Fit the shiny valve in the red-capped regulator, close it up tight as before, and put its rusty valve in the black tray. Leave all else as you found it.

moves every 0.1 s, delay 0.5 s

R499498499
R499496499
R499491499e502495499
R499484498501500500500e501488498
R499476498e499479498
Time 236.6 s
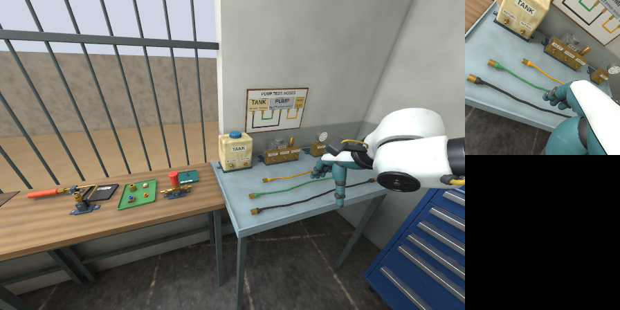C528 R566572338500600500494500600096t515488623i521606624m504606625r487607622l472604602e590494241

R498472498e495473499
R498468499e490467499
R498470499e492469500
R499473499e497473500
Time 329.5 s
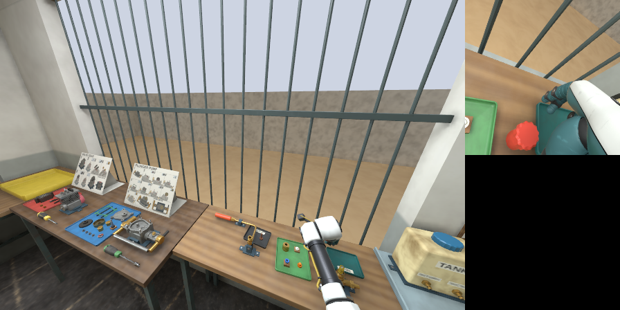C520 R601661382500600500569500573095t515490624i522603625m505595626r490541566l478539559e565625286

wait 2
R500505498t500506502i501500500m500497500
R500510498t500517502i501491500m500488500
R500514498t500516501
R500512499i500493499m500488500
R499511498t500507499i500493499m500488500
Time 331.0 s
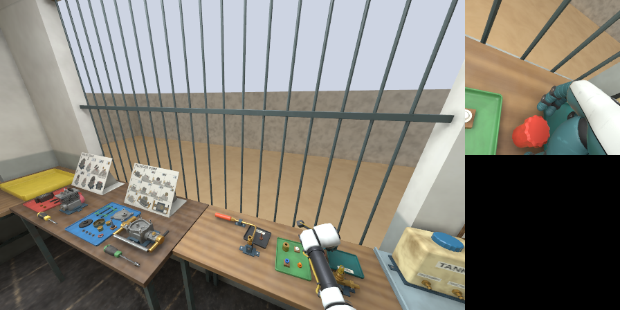C520 R602669382500600500569500573059t515509624i524583626m506584625r490541566l478539559e564626286

Rt500498500i500501500
hold
R500497498
hold
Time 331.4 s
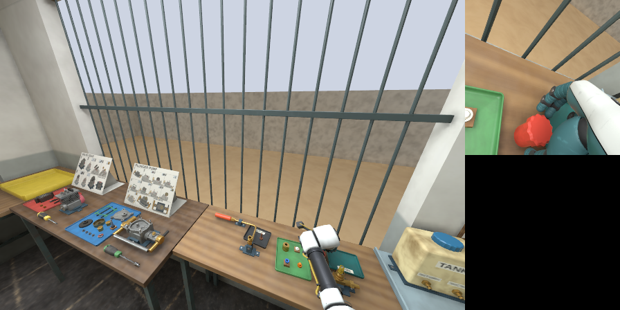C520 R602671382500600500569500573051t515514624i524580625m506580625r490540566l479539559e564626286

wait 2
Rt500505500i500495500m500495500
hold
Rt500505500i500495500m500495500
Rt500504500i500495500m500495500
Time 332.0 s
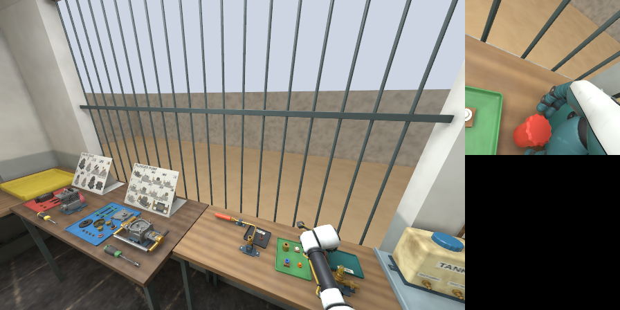C520 R602671381500600500569500573054t515513624i524581625m506581625r490540566l479539560e564626285

Rt500504500i500495500m500495500
Rt500504500i500495500m500495500
Rt500504500i500495500m500495500
Rt500499500i500499500m500495500
Rt500508499i499496499m500497499r500500499l500500499
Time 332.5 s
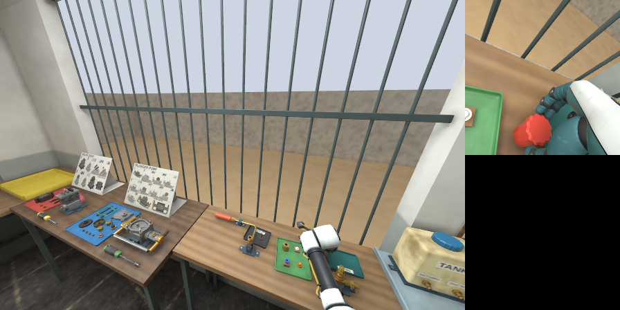C520 R602671381500600500569500573044t515517624i524576625m506576625r490540566l479539560e564626285

Rt501517496i499492498m500494497r500500497l501500497
R499497499t502526493i499489497m500491496
R499488499t502524494r500500497
R499478499500498500500i499488497m500488496r500500497l501500497
R500472499500487500500
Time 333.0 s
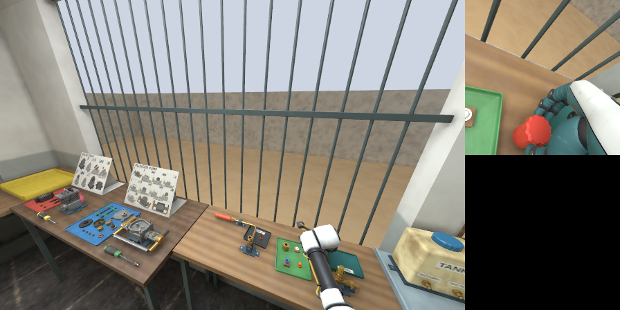C520 R602671381500600500569500573037t515518625i524572626m506570626r490540566l479539560e564626285

R500471498500474500500t502523494r500500497
R500471496500465500500r500500497l500500498
R500470493500461500500
R501470489500459500500r500501497l500501498
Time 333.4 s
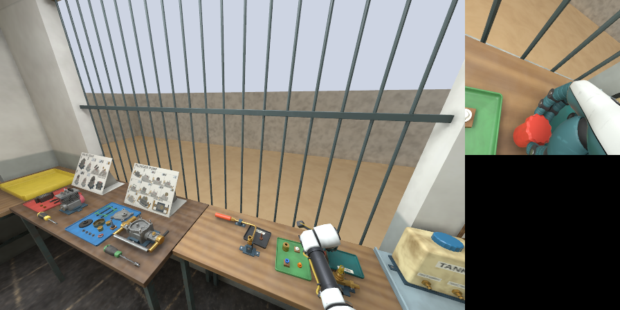C521 R602669381500600500569500573034t515521624i524571625m506570625r490540563l479539557e564626285

R503471484500458500500
R503473481500458501500
R504475479500458501500i498488497r500501499l500501499
R504476477500458501500
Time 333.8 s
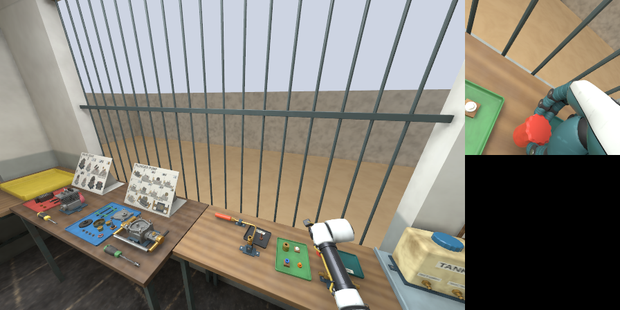C520 R602658381500600500540500591034t515521624i525571625m507570625r490540560l479539554e571625282

R504477477500459501500
R505478476500458501500t503523494r499501499l500501499
R505481475500458501500
R505485472500458501500
